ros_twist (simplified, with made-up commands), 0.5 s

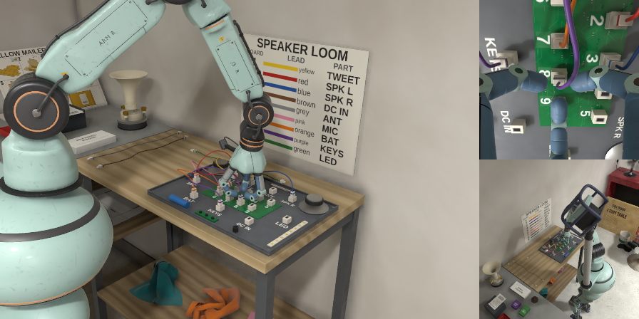R 407 -184 37, -1 17 -99, 88 -48 -9, 24, tips 0 -22 133, 18 10 133, -15 9 131. Base. Camera -412 -900 603, 69 61 -39, 67 -74 2

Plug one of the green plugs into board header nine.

twist: {linear: {x: 0.031, y: 0.063, z: 0.134}, angular: {x: -0.04, y: -0.01, z: 0.78}}
gripper: {position: 0.026}
thumb: {thumb_x: 0.000, thumb_y: 0.000, thumb_z: 0.000}
index: {index_x: 0.000, index_y: 0.000, index_z: 0.000}
middle: {middle_x: -0.003, middle_y: 0.002, middle_z: 0.001}
cmd_vel: {linear: {x: 0.000, y: 0.000}, angular: {z: 0.000}}
